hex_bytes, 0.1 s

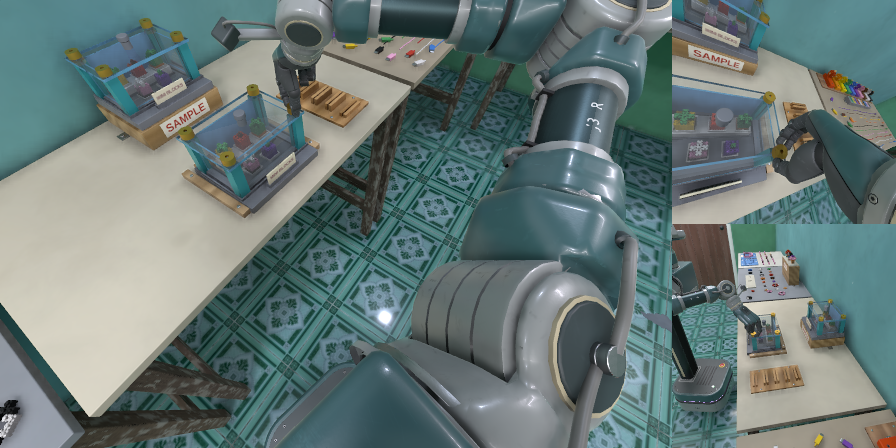R -84 334 493, -1 100 -1, -33 0 95, 18, tips 15 31 124, 23 64 125, 6 64 124, -10 42 56, -22 41 51. Base. Head -41 57. Camera 455, 0 84 55, 100 0 0

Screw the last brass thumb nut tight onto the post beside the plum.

7FB8058018037FFA97F67800800800800800800800800800800800800800800800800800800800800
